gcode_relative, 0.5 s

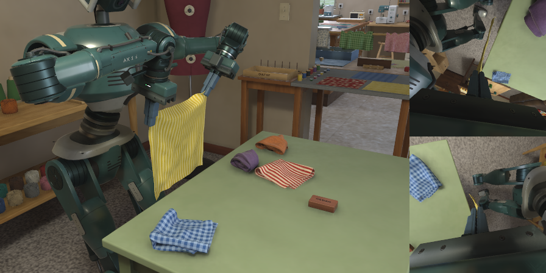R 302 -123 1036, -24 2 -97, -97 0 24, 2. L 306 140 1058, -20 -57 -79, 97 -3 -23, 2. Base. Camera 974 -866 1362, -52 78 -35, 83 55 -2

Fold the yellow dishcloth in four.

T1 G91 G1 X71.5 Y0.7 Z-8.2 A0.0 B0.0 C0.0 S0.0
T2 G91 G1 X70.8 Y0.1 Z-9.2 A0.0 B0.0 C0.0 S0.1
